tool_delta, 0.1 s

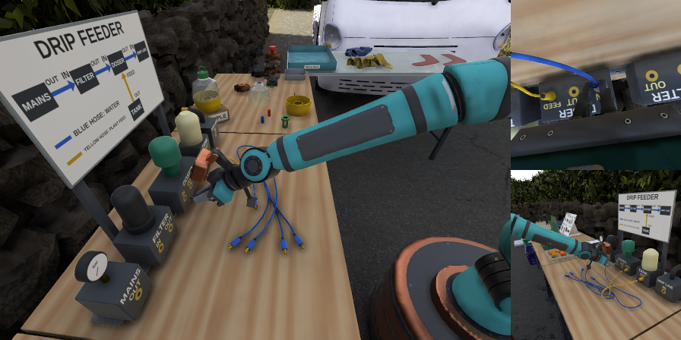R -178 475 457, -80 59 10, -12 0 -99, 13. Camera 1308, -2 64 77, 100 4 0

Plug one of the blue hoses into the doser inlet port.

R493500511500500500487
